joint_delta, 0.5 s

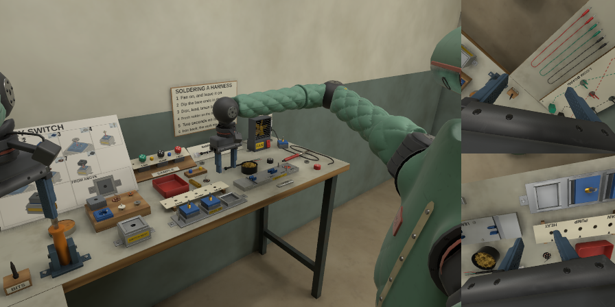R joints 111 67 -106 120 99 -89 83, 648 -354 102, 0 0 -100, 51 86 1, 58. L joints 118 53 -101 101 108 -98 48, 754 312 262, 0 0 -100, 0 100 0, 110. Torso joints 507. Base. Camera 324 563 535, 30 -88 -37, -95 -31 -1

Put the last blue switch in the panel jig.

R494619519484477454257500 L499500499500499501500500 T502 B500500500
